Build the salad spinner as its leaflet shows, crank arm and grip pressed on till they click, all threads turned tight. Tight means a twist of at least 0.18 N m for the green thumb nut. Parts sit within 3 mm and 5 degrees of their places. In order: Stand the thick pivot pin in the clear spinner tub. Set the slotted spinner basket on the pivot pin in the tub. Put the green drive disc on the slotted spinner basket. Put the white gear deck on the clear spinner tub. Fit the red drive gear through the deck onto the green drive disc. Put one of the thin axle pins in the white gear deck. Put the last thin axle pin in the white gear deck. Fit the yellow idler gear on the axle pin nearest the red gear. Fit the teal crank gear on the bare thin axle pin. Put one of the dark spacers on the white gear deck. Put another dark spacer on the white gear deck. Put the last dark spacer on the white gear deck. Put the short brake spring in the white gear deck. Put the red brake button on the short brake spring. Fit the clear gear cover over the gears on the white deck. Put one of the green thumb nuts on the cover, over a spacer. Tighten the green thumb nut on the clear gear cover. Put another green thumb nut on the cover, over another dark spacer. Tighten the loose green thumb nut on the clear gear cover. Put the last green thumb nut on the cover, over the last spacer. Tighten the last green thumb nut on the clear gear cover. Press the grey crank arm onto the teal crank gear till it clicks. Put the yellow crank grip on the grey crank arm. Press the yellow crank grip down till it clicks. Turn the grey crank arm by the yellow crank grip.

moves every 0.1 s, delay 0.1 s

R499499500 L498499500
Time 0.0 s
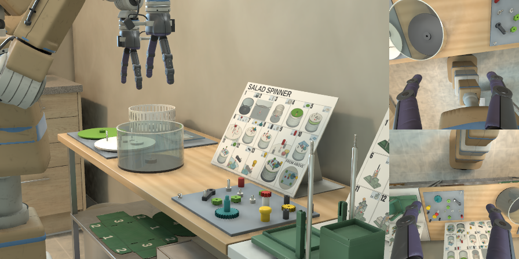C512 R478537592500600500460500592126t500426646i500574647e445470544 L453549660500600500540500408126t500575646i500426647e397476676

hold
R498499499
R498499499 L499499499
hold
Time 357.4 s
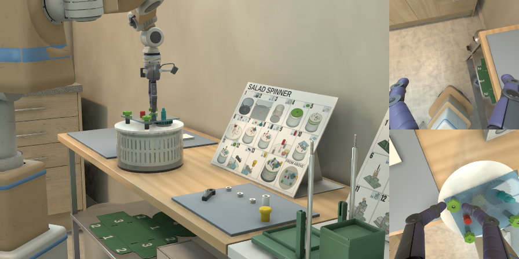C512 R464579723500600500517500401028t500477646i500522647e462487671 L340561750484589543594500534126t500595633i500406634e311465726

R499499498501525500500t500506500i500495500
R499498498501545500500t500505500i500495500
R500498497500555500500t500503499i500495499
R500499497499557500500t500509496i500487495
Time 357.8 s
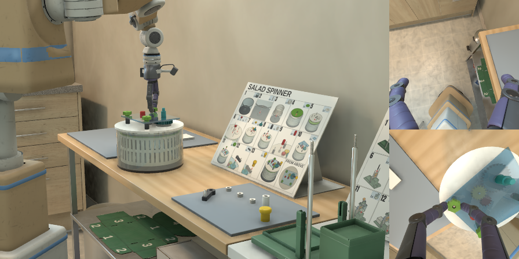C512 R464579723500600501464501407022t500480647i500519647e463490671 L340561750484589543594500534126t500595633i500406634e311465726

R499499497500559500500t500514494i500479491
R499499497500558500500t500515493i500477489e495505502
R499498497500558500500t500516493e495500503
R499498497500557500500t500515494i500478491
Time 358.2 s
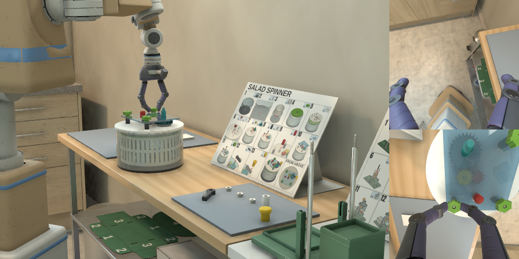C512 R464579723500600500406500465018t500482646i500517646e462492672 L340561750484589543594500534126t500595633i500406634e311465726

R498498497500558500500e496501503
R499498497500559501500
R499498497500558500500e495500503
R499498497500558500500e496499503
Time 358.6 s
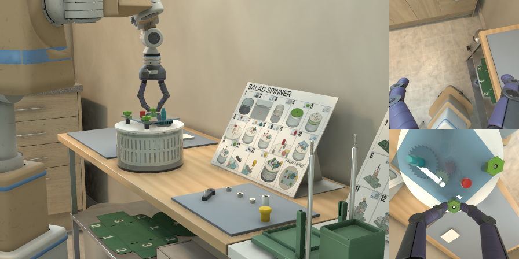C512 R464579723500600500407500536018t500482646i500517646e463492672 L340561750484589543594500534126t500595633i500406634e310466726

R499498497500559500500
R499498497501559500500e498503501
R499498497500558500500e496500502
R499498497500557500500e495499503
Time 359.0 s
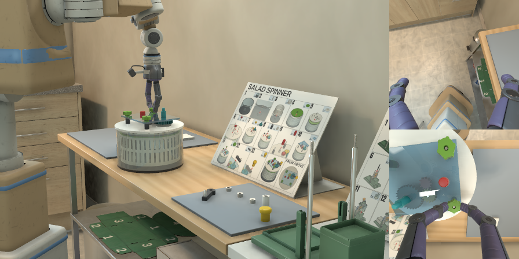C512 R464579723500600500474500597018t500482646i500517646e463492672 L340561750485589543594500534126t500595633i500406634e310466726

R499498497500559500500e495501503
R499498497501559500500
R499499497501557500500e498504502
R499498497500553501500t500511496i500483493
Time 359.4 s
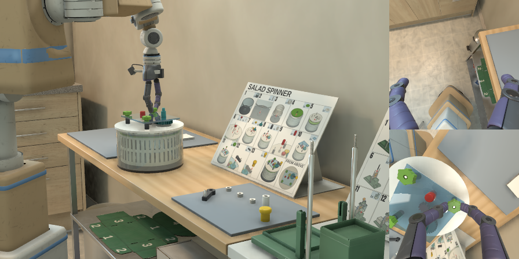C512 R464579723501600500554499584018t500483646i500517646e463492671 L340561750484589543594500534126t500595633i500406634e311466726

R499498497500535501500t500504499i500494498
R499497497500513500500t500499500i500501500
Rt500497500i500503500
Rt500495500i500505500
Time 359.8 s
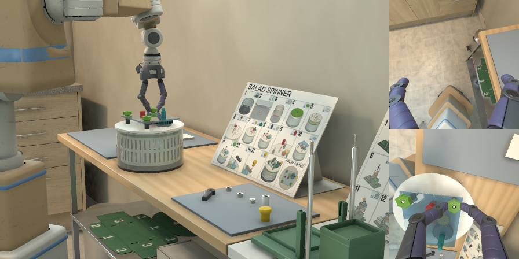C512 R464579723500600500578500563022t500480646i500519647e462493672 L340561750484589543594500534126t500595633i500406634e311465726

Rt500492500i500508500
Rt500494500
Ri500504500
hold
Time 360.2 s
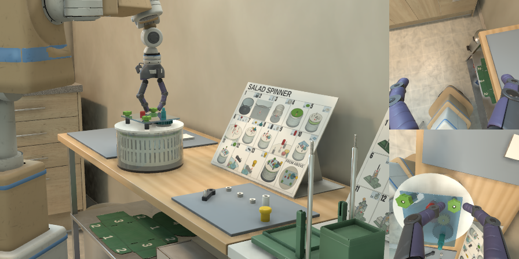C512 R464579723500600500577500563036t500473646i500526647e462493672 L340561750484589543594500534126t500595633i500406634e311465726

hold
R499498497
R499497497
R499497497500497500500
R499498497500477500500
R499498497500456500500
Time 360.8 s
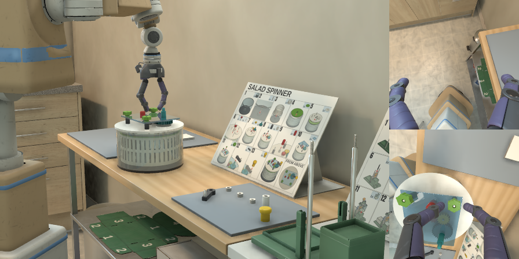C512 R464579723500600500568500573036t500473646i500526647e462492672 L340561750484589543594500534126t500595633i500406634e311465726

R499498497500445500500
R499499497500442500500
R499499497501443500500e499489500
R499499497501442500500
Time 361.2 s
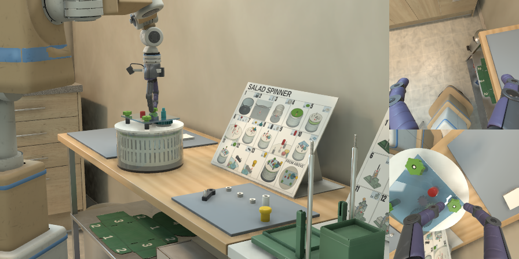C512 R464579723500600500494500600036t500473646i500526647e463489671 L340561750484589543594500534126t500595633i500406634e311465726

R500498497500442500500
R499499497500442500500e496501501
R499498499500443500500
R500499498500442499500e497505503
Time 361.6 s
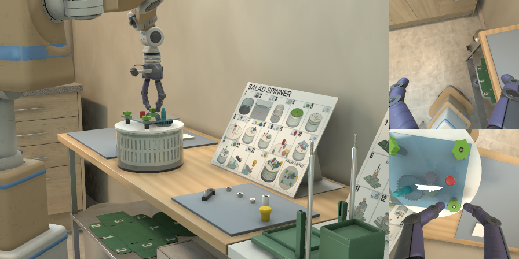C512 R464579723500600500422500562036t500473646i500526647e463486671 L340562750484589543594500534126t500595633i500406634e311466726

R500497498500442499500
R500499497500442500500e496505501
R499499498500441500500
R499499497500442500500e498503502
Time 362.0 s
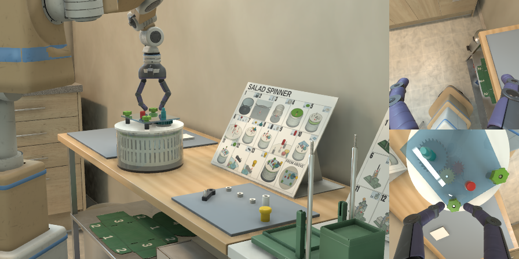C512 R464579723500600500401500483036t500473646i500526647e463486671 L340561750484589543594500534126t500595633i500406634e311465726

R499498497500443500500
R500498497500442500500e497504502
R500498498500443499500e496505503
R500499498500443499500
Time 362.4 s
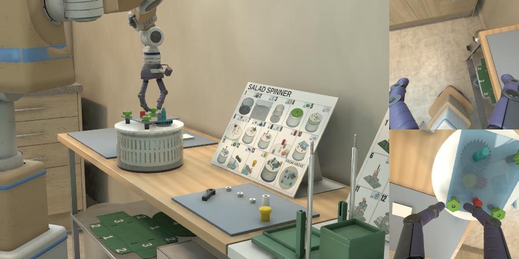C512 R464578723500600500446500416036t500473646i500526647e463486671 L340561750484589543594500534126t500595633i500406634e311465726

R499499498500441500500e497501503
R499498498500446500500e497505502
R499499497500466500500
hold
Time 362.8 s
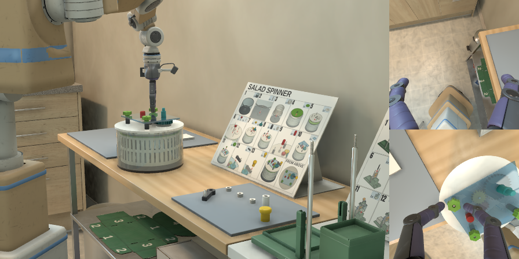C512 R464579723500600500514500401036t500473646i500526647e462486671 L340561750484589543594500534126t500595633i500406634e311466726

R500498498
hold
hold
R499500498500499500500t500505500i500495500
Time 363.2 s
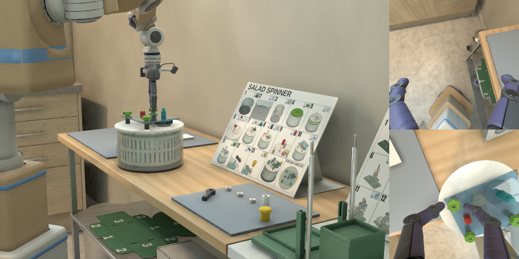C512 R464578723500600500516500401036t500473646i500526647e462486671 L340561750484589543594500534126t500595633i500406634e311466726

R499501498500498500500
R499500498501499500500t500505500i500495500
R500499498501505500500t500505500i500495500
R500499497500523500500t500505500i500495500
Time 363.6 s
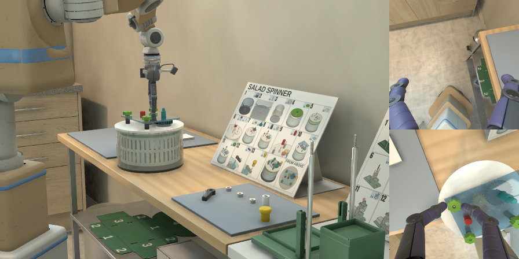C512 R464579723500600500515500401025t500479646i500521647e463487671 L340561750484589543594500534126t500595633i500406634e311466726

R499499497500542500500t500505500i500495500
R499499497500552500500t500504499i500493498
R499499497500555500500t500514494i500479491
R499500497500554500500t500523489i500466482
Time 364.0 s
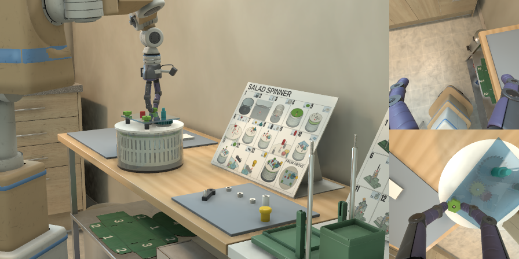C512 R464579723500600500449501414020t500481646i500518647e463490671 L340561750484589543594500534126t500595633i500406634e311466726

R499499497500554501500t500526486i500463479e494508503
R499498497500554501500t500526487i500463479e495503502
R499499497500555500500t500524489i500467483e495501502
R499499497500553500500t500525487i500464479
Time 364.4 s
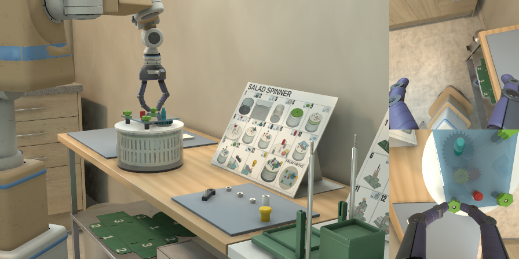C512 R464579723500600500403500475018t500483645i500517646e463492672 L340562750484589543594500534126t500595633i500406634e311465726

R499498497500554500500e495502502
R499498497500555500500e495500503
R499498497500554500500e495500501
R499498497500554501500e496501502
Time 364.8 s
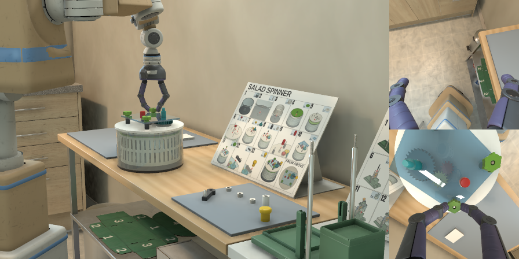C512 R464579723500600500414500551018t500483645i500517646e463492672 L340561750484589543594500534126t500595633i500406634e311465726

R499498497500554501500t500520491i500470485
R499498497500554500500t500514495i500479492e495502501
R498498497500553500500t500511496i500482493e496500502
R499498497500544500500t500514495i500478491
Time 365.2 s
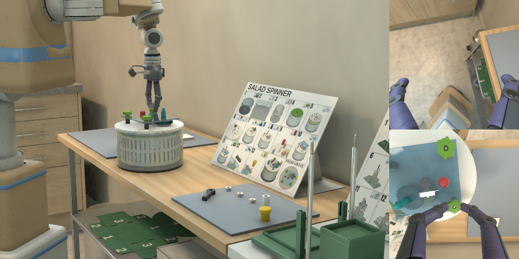C512 R464579723500600500474500597019t500482646i500518646e463492672 L340561750484589543594500534126t500595633i500406634e311465726

R498499497500536500500t500517493i500474488e495502502
R498499497500531500500t500520491i500471486
R498498497500529500500t500523489i500467483e495501501
R498498497500529500500t500525488i500464480
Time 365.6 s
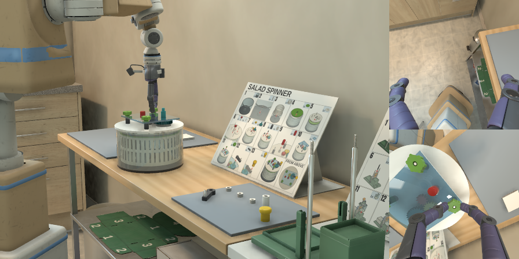C512 R464579723500600500520500598019t500482646i500518646e463492672 L340561750484589543594500534126t500595633i500406634e311465726

R498498497500528500500t500526487i500463479e495501502
R498498497500518501500
hold
R498498498500502500500
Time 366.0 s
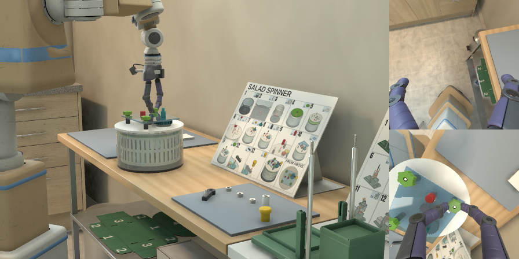C512 R464579723500600500544500590018t500483645i500518646e463492672 L340561750484589543594500534126t500595633i500406634e311465726

hold
hold
R499498497501505500500
R501498497500508500500
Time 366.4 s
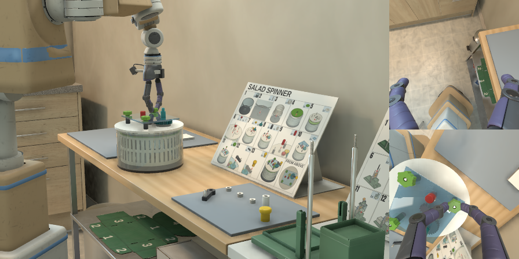C512 R465579723500600500546500589018t500483645i500518646e463492671 L340561750484589543594500534126t500595633i500406634e311465726

R501498497500506500500
R499498497500503500500t500519492i500471486
Rt500507498i500489497
Rt500499500i500501500
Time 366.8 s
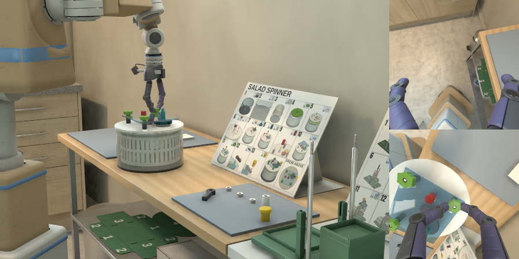C512 R465579723500600500551500586019t500482646i500518647e463492671 L340561750484589543594500534126t500595633i500406634e311465726

Rt500497500i500503500
Rt500495500i500504500
Rt500491500i500507500
Ri500507500
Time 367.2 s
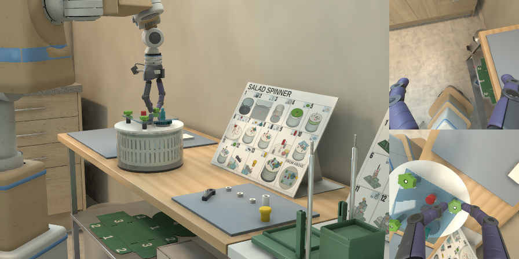C512 R465579723500600500551500586030t500477646i500523647e463492672 L340561750484589543594500534126t500595633i500406634e311465726

Rt500496500i500504500
Rt500499500
hold
R499498497
R499492497
R501485495500499500500t500504500i500496500
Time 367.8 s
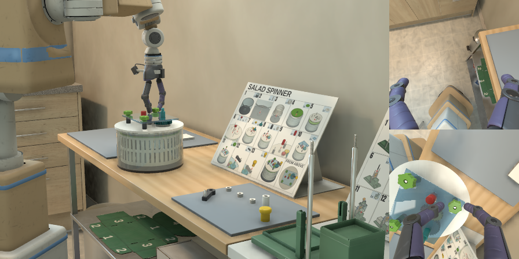C512 R465579723500600500551500586038t500472646i500527647e463492671 L340561750484589543594500534126t500595633i500406634e311465726

R511481481500492500500t500507498i500489497e525478486
R522480464500483500500t500503500i500496500
R532484447500476500500t500508498i500487496
R536491441500472500500t500499501i500503501
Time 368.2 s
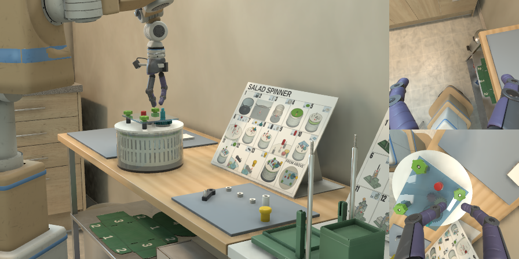C512 R471572714501600501536499593027t500477645i500521646e480483659 L340561750485589543594500534126t500595633i500406634e310466726

R535501438499470501500i500503501
R533508437499469500500
R530516437499469500500e530503449
R527521437499470500500e525508448
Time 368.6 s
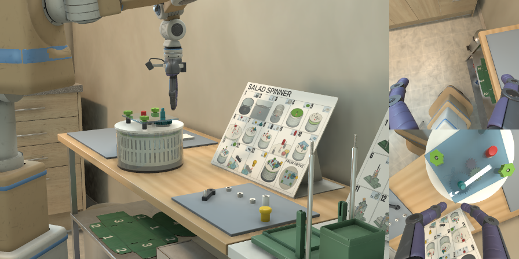C512 R486573688500600501494499600028t500477646i500522647e496482636 L340561750484589543594500534126t500595633i500406634e311466726

R525524438499470500500
R525526436499470500500
R523526436500470500500e511520443
R519525438500470499500e506522445
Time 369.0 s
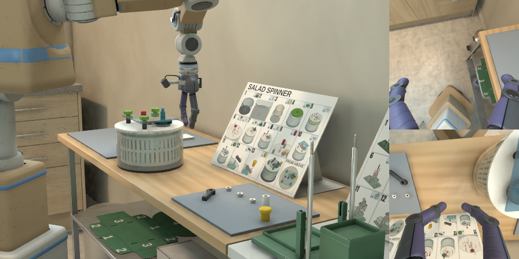C512 R497584662500600500452499588029t500477646i500522647e503489612 L340561750484589543594500534126t500595633i500406634e311465726

R517526437500470499500e499519446
R515526436499470499500e494514447
R514526436500470499500
R512525438500471499500
